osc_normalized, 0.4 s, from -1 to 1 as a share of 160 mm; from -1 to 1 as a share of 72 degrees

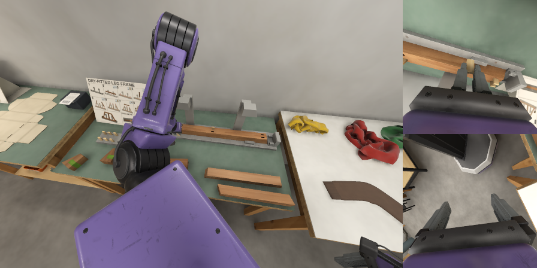R 323 -264 244, -38 4 -93, 88 34 -34, 94. L 277 523 112, 31 25 -92, -74 67 -7, 18. Base. Head 52 54. Camera 95 58 750, 36 46 -81, 79 -62 0

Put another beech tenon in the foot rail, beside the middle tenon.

[0.000, 0.000, 0.000, 0.000, 0.000, 0.000, -1.00, 0.617, -0.340, 0.091, 0.007, 0.033, -0.032, 1.00, 0.000, 0.000, 0.000, 0.000, 0.000]
